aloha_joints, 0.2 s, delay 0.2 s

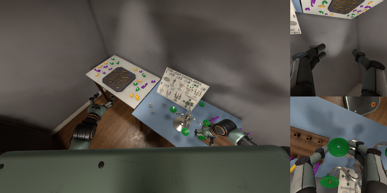R joints -40 55 115 44 -66 -52, 245 -411 944, 1 2 -100, 27 96 2, 48, tips 0 -34 145, 12 31 146, -12 31 146. L joints -36 12 136 0 -24 -90, 450 243 1177, 96 -8 -25, 13 98 17, 68, tips 0 43 146, 12 -41 147, -12 -42 147. Torso joints 935. Base. Camera 119 -3 1683, 54 -1 -84, -2 -100 0
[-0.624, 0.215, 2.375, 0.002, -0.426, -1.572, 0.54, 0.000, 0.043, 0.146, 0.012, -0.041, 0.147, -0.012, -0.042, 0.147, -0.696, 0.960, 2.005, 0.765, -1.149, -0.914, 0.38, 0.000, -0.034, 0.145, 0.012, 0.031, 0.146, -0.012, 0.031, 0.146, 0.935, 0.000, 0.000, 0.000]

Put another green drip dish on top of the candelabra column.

[-0.624, 0.217, 2.375, 0.002, -0.428, -1.570, 0.54, 0.000, 0.044, 0.146, 0.012, -0.041, 0.147, -0.012, -0.042, 0.147, -0.352, 0.910, 2.047, 0.844, -1.515, -0.714, 0.26, 0.000, -0.021, 0.142, 0.012, 0.021, 0.144, -0.012, 0.020, 0.144, 0.935, 0.000, 0.000, 0.000]
